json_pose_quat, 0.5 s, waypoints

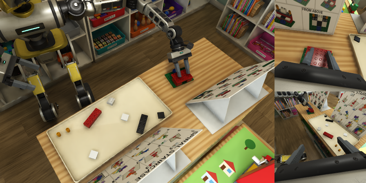R 362 -43 238, 31 76 -57, 95 -25 19, 110. L 487 615 64, 70 0 -71, 0 -100 0, 42. Camera 973 78 902, -48 27 -83, 44 90 4
{"right": {"position": [0.362, -0.043, 0.238], "rotation": [0.211, -0.675, -0.576, -0.410], "gripper": 0.110}, "left": {"position": [0.487, 0.615, 0.064], "rotation": [0.000, 0.925, -0.001, 0.380], "gripper": 0.042}}

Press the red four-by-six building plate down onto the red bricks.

{"left": {"position": [0.487, 0.615, 0.056], "rotation": [-0.002, 0.924, -0.002, 0.383]}}
